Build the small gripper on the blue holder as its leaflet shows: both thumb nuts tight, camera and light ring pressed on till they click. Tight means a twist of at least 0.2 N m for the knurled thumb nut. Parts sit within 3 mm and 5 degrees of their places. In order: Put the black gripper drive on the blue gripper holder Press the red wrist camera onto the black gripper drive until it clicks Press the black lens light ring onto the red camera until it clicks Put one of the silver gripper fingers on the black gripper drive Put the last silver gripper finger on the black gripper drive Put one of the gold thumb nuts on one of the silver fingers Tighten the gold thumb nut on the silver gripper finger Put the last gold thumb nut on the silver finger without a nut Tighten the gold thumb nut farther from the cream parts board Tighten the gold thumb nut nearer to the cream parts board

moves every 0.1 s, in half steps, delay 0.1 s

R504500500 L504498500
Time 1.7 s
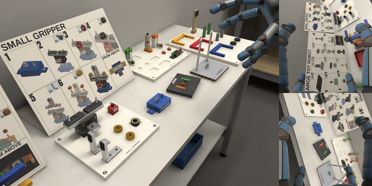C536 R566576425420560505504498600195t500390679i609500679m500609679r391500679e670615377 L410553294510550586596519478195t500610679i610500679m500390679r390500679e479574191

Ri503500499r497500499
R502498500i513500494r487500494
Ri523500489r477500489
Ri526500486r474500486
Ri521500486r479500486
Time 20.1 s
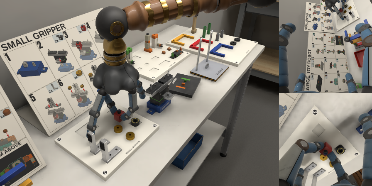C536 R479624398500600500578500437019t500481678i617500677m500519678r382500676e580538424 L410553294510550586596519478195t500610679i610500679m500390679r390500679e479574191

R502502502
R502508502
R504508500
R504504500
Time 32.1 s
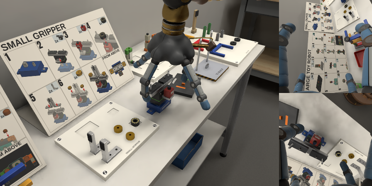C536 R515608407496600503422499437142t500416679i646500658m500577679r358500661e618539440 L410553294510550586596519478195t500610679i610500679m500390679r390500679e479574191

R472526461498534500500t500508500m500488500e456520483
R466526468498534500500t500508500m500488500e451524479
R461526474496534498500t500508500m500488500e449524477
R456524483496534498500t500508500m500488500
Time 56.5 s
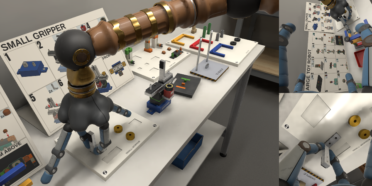C536 R462626366500600500578500437011t500485679i644500660m500515679r358500661e559540405 L410553294510550586596519478195t500610679i610500679m500390679r390500679e479574191

Rt500517490i492500506m500477485r508500506
R504496502t500516491i492500506r506500504
Ri492500505r502500501
Ri492500505
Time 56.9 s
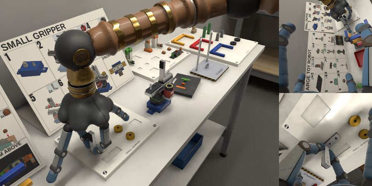C536 R463626366500600500578500437010t500485678i634500667m500515679r371500671e559540405 L410553294510550586596519478195t500610679i610500679m500390679r390500679e479574191

R502498500i492500505r497500498
Ri492500505
R504496502
R507486505498506500500
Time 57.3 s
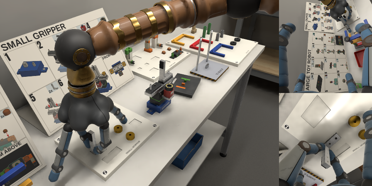C536 R462626366500600500578500437010t500485678i624500674m500515679r374500673e559540405 L410553294510550586596519478195t500610679i610500679m500390679r390500679e479574191

R511474511498516500500
R523466522500536500500
R532464531500552500500
R536466538500562498500e527490529
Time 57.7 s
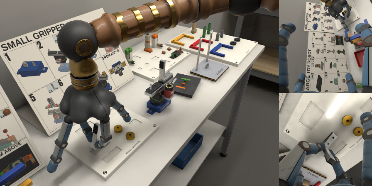C536 R465621368499600500568500426010t500485678i621500675m500515679r373500673e562538409 L409553293510550586596519478195t500610679i610500679m500390679r390500679e479574191

R539470540500566498500e525490527
R538470538500566498500e527490527
R536468538500564498500
R536468538500564498500
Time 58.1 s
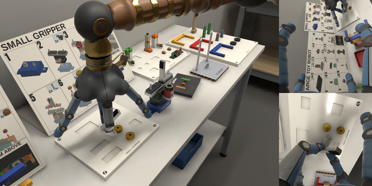C536 R473614377499600500524500403010t500485678i621500675m500515679r373500673e570536417 L410553294510550586596519478195t500610679i610500679m500390679r390500679e479574191

R537470540500566498500
R537472540500566498500e531496523
R536472538498566498500e531494523
R537472540500566500500e533496523
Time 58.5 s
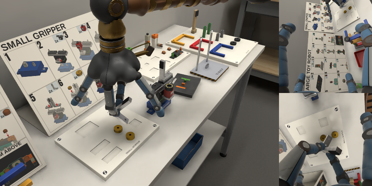C536 R480608386500600500473500404010t500485678i621500675m500515679r373500673e579535424 L410553294510550586596519478195t500610679i610500679m500390679r390500679e479574191

R539472540500564500500e532500521
R538472538500564498500e532498519
R536474538500566498500e530498517
R536474538500566498500e532500517
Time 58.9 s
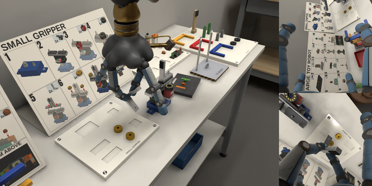C536 R488602395499600500429500430010t500485678i621500675m500515679r373500673e588535429 L410553294510550586596519478195t500610679i610500679m500390679r390500679e479574191

R537476540500566498500e534500516
R537476540500564498500e532500515
R539478540500564498500e534502514
R539480540500566500500e534500514
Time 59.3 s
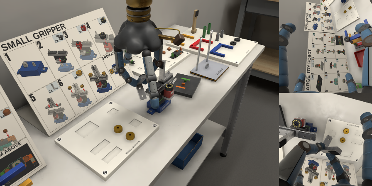C536 R496597404500600500403500474010t500485678i621500675m500515679r373500673e596534434 L410553294510550586596519478195t500610679i610500679m500390679r390500679e479574191

R536482538500566500500e532500513
R536484538498566498500e531504511
R536490538498564498500e529508509
R536500538500562500500e533512508
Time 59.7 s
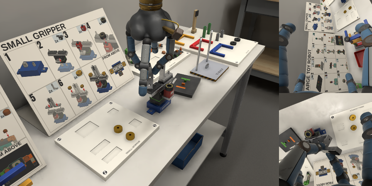C536 R504593412500600500403500526010t500485678i621500675m500515679r373500673e605535437 L410553294510550586596519478195t500610679i610500679m500390679r390500679e479574191

R534510532500556500500e527516505
R523522522500536498500
R511530509500514498500
R504520502
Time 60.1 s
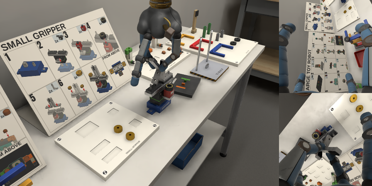C536 R510595419500600499421500562010t500485679i621500675m500515679r373500673e612538438 L410553294510550586596519478195t500610679i610500679m500390679r390500679e479574191

R504506500502500500500
hold
hold
R502500502t500517490m498477486r498500498
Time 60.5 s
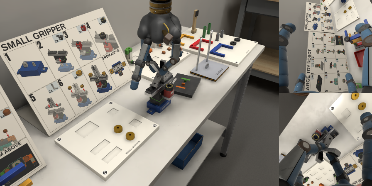C536 R510598420501600500422500563010t500485678i621500675m500515679r373500673e612540438 L409553294510550586596519478195t500610679i610500679m500390679r390500679e479574191

hold
R502494500
R502486498
R502480498498500502500
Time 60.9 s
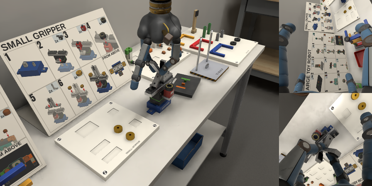C536 R510598420501600500422500563010t500485678i621500675m500515679r377500675e612540438 L409553294510550586596519478195t500610679i610500679m500390679r390500679e479574191

R502478498493502507500
R502482498485502512500
R504490502480502518500m501477486
R507496507476502523500e548540501
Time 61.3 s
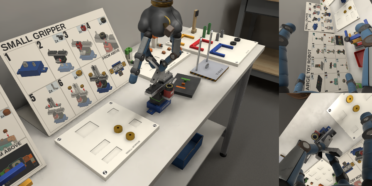C536 R509594419496600494423501563010t500485678i621500675m498515679r377500675e615541439 L409553294510550586596519478195t500610679i610500679m500390679r390500679e479574191

R509502505474502523500e550546496
R507506505474502523500e547556491
R507512505472502523500
R507514507472502523500
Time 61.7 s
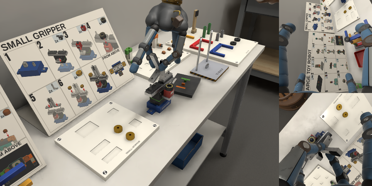C536 R510594419479595476424499565010t500485678i621500675m498515679r377500675e627551438 L410553294510550586596519478195t500610679i610500679m500390679r390500679e479574191

R507516509474502523500
R507518507476502521500m502477486
R507518505478502517500
R506512503485502512500e516530484
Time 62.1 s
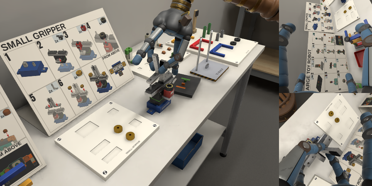C536 R510598420464583458425500566010t500485678i621500675m498515679r377500675e636566433 L410553294510550586596519478195t500610679i610500679m500390679r390500679e479574191

hold
hold
R502498500
hold
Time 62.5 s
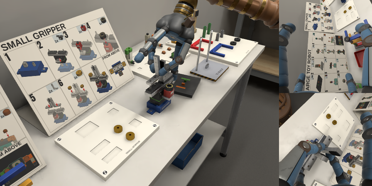C536 R510599420459578453425500566010t500485678i621500675m499515679r377500675e638570431 L410553294510550586596519478195t500610679i610500679m500390679r390500679e479574191

R504500500498500504500
R506500499495498511500
R506502501494496515500
R506502501496496515500
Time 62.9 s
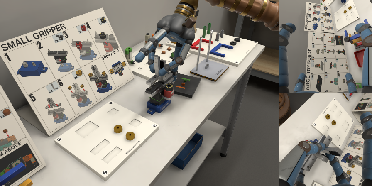C536 R510599420457576452425499566010t500485678i621500675m499515679r377500675e640572430 L409553294510550586596519478195t500610679i610500679m500390679r390500679e479574191

R504502500497496510500
Rm503477486
hold
hold
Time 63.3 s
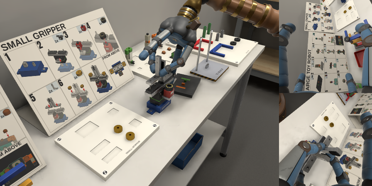C536 R511600420453572449423495564010t500485678i621500675m499515679r377500675e641576427 L410553294510550586596519478195t500610679i610500679m500390679r390500679e479574191

R504498500
hold
hold
R504500500
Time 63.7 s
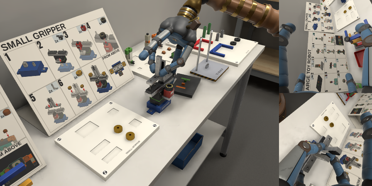C536 R511600420453572449423495564010t500485678i621500675m501515679r377500675e641576427 L410553294510550586596519478195t500610679i610500679m500390679r390500679e479574191

hold
hold
hold
R504502500498504496500
R504504500495508494500m500477486
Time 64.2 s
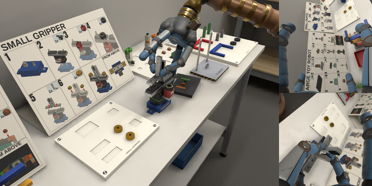C536 R511600420453572449423495564010t500485678i621500675m501515679r377500675e641576427 L410553294510550586596519478195t500610679i610500679m500390679r390500679e479574191

R502504500498506496500
R502504500
R502502500
R502502502
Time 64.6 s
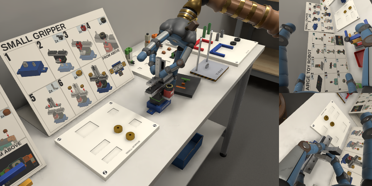C536 R511601420453572449426498567010t500485678i621500675m500515679r377500675e641576427 L410553294510550586596519478195t500610679i610500679m500390679r390500679e479574191

R502500500
R504500498
hold
R506500499
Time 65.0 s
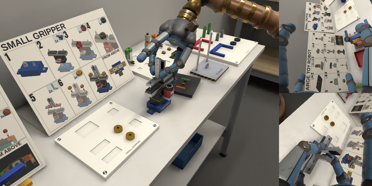C536 R511602420453572449426498567010t500486678i621500675m500515679r377500675e641577427 L410553294510550586596519478195t500610679i610500679m500390679r390500679e479574191

R504500502
R502500504
R502502502
R502506498
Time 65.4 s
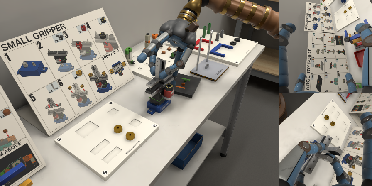C536 R511602421453572449426498567010t500485678i621500675m500515679r377500675e641577427 L410553294510550586596519478195t500610679i610500679m500390679r390500679e479574191

hold
R504500500
hold
hold
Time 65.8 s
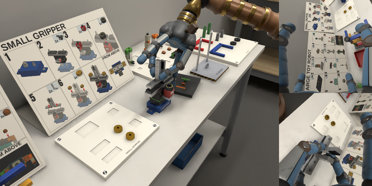C536 R511603420453572449426498567010t500486678i621500675m500515679r377500675e642577426 L409553294510550586596519478195t500610679i610500679m500390679r390500679e479574191

R502502500
R502506500
R504508500
R504508500
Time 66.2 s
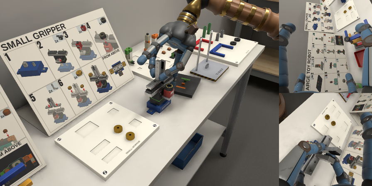C536 R511604420453572449426498567010t500486678i621500675m500515679r377500675e641578426 L410553294510550586596519478195t500610679i610500679m500390679r390500679e479574191

R502508500
R502506500
hold
R504502500
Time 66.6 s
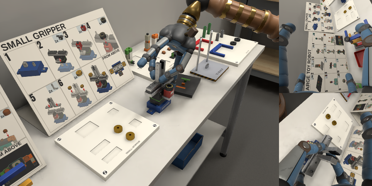C536 R511606420453572449426498567010t500486678i621500675m501515679r377500675e642579425 L410553294510550586596519478195t500610679i610500679m500390679r390500679e479574191

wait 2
R502500500t500508496m499488494r497500498
Rt500499500m500499500r499500500e499492506
Rm500501500
Rt500499500m500502500
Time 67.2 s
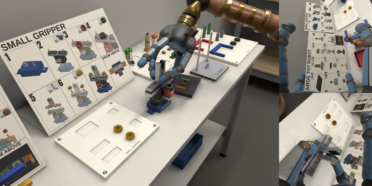C536 R511606420453572449426498567012t500484679i621500675m501516679r378500675e642578426 L410553294510550586596519478195t500610679i610500679m500390679r390500679e479574191

R502498500t500499499m500502499
R502496500t500498499i502500499m500503499
R502486500504500498500t500491500i513500492m499508500r488500492
R504470500509500493500t500496500i514500491m499503500r487500492
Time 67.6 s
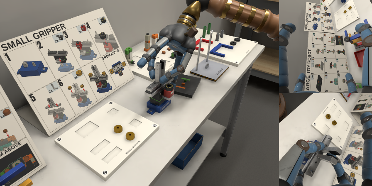C536 R511606420453572449426498567017t500482678i622500675m501519678r376500674e642578426 L409553294510550586596519478195t500610679i610500679m500390679r390500679e479574191

R502448498515500486500t500493500i517500488m499506500r489500492
R500430496520500482500t500495500i513500490m500505500r492500494
R497416494524498481500i510500492r494500495e459406545
R495416489524494481500i506500495e452402540
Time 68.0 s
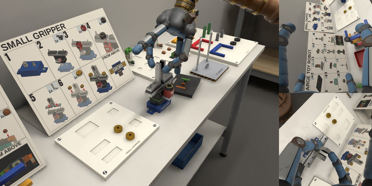C536 R511593420462583460425498567033t500473678i641500662m500526679r364500666e638567432 L410553294510550586596519478195t500610679i610500679m500390679r390500679e479574191

R490442479525486487500r495500496e447422526
R485476470523478493500i502500498r495500495e449446514
R484502464520474496500r495500496e452470503
R482516464518472498500r495500496e455486497
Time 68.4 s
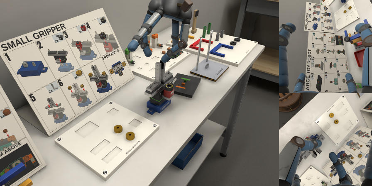C536 R508584415473592472417493556035t500472679i645500658m500527679r361500664e628550439 L409553294510550586596519478195t500610679i610500679m500390679r390500679e479574191

R482526462516470500500e457494495
R482528462514470500500r495500496e461496494
R482528462514470500500r496500496
R481528460514470498500
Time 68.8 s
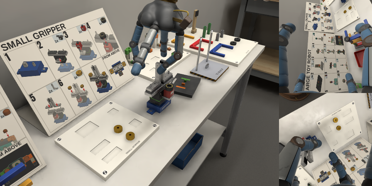C536 R503590407480596478407488534035t500472679i646500657m500527679r356500660e619547438 L410553294510550586596519478195t500610679i610500679m500390679r390500679e479574191

R482528462514468498500
R480528462514468498500
R480528462514470498500
R481528460514470496500e448488486
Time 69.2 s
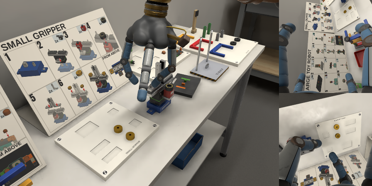C536 R498597399486598485401487509035t500472679i646500657m500527679r354500657e609546436 L409553294510550586596519478195t500610679i610500679m500390679r390500679e479574191

R482528462512468497500e450486485
R482528462512468497500
R482528462512470497500
R481528460509468495500
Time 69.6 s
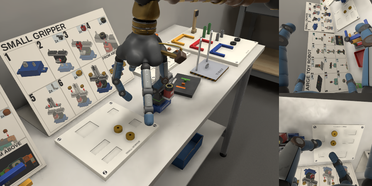C536 R494603390492599491402491483035t500472679i646500657m500527679r354500657e599544432 L410553294510550586596519478195t500610679i610500679m500390679r390500679e479574191

R482530462509468495500
R480534464509470495500
R484548466508474495500e453506471
R489560473506478497500e463512474
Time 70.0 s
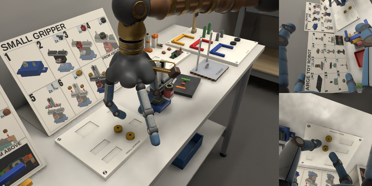C536 R489611382498600497409498459035t500472679i646500657m500527679r354500657e587543427 L409553294510550586596519478195t500610679i610500679m500390679r390500679e479574191

R496552486504488500500
R502536496
R502516500500500500500
R502502500
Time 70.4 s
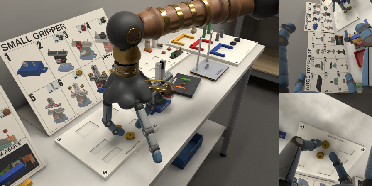C536 R487622379500600500412500452036t500472679i646500657m500527679r354500657e583547423 L410553294510550586596519478195t500610679i610500679m500390679r390500679e479574191

hold
hold
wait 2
R502498502
hold
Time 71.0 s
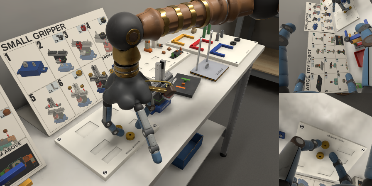C536 R487622379500600500412500452036t500472679i646500657m500527679r354500657e583547423 L410553294510550586596519478195t500610679i610500679m500390679r390500679e479574191

hold
hold
R502504500
R502512500
R502518498
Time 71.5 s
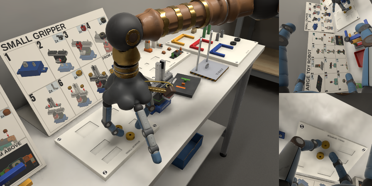C536 R487623379500600500412500452036t500472679i646500657m500527679r354500657e583547423 L410553294510550586596519478195t500610679i610500679m500390679r390500679e479574191

R504522498500500502500t500502500m500497500
R504520500t500504500m500495500
R502514502t500504500m500495500
Rt500504500m500495500
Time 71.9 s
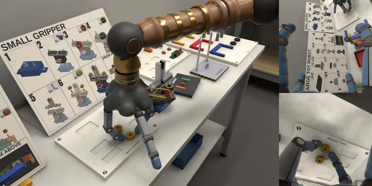C536 R487628379500600500412499452030t500475679i646500657m500524679r354500657e583550422 L410553294510550586596519478195t500610679i610500679m500390679r390500679e479574191

Rt500504500m500495500
R504500500t500504500m500495500
Rt500504500m500495500
Rt500501499m500497498r501500501
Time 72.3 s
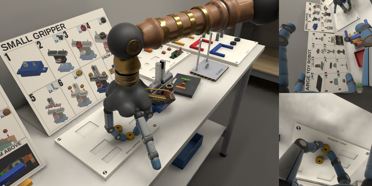C536 R487628379499600500412499452021t500479679i646500657m500520680r354500657e583550422 L410553294510550586596519478195t500610679i610500679m500390679r390500679e479574191

Rt500503498i494500505m500494497r505500505
Ri492500506r507500506
Rt500504498i492500506m500494497r508500506
R502498500i493500505r506500504
Ri495500504r507500505
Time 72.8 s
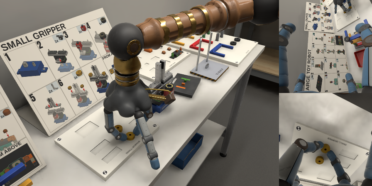C536 R487628379499600500412499452020t500479679i639500663m500519679r361500663e583550422 L410553294510550586596519478195t500610679i610500679m500390679r390500679e479574191

Ri495500504r507500505
R504496500i495500504
R504492500
R502488502i496500502r502500501
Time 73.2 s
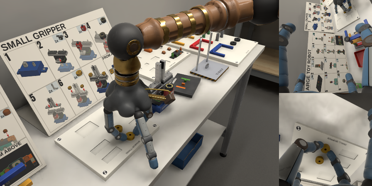C536 R487628379500600500412500452020t500479678i633500668m500519679r369500669e583550422 L409553294510550586596519478195t500610679i610500679m500390679r390500679e479574191

R502486502
R504478504
R509468509500502500500e499482506
R517456528500510500500e512474517
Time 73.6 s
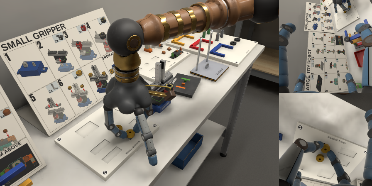C536 R487625380500600500412499452020t500479678i628500670m500519679r371500670e583549423 L409553294510550586596519478195t500610679i610500679m500390679r390500679e479574191

R528444549500516500500
R535440563500520500500
R538440570500522500500
R540442572500522498500e545472529
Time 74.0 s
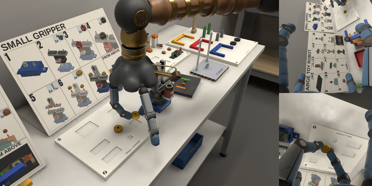C536 R492613389499600500407499463020t500479678i629500670m500519679r371500670e590543429 L410553294510550586596519478195t500610679i610500679m500390679r390500679e479574191

R538444574500524498500e541472526
R538448570500524498500e543476523
R535458563500520500500e536482518
R525482542500512500500e521490510
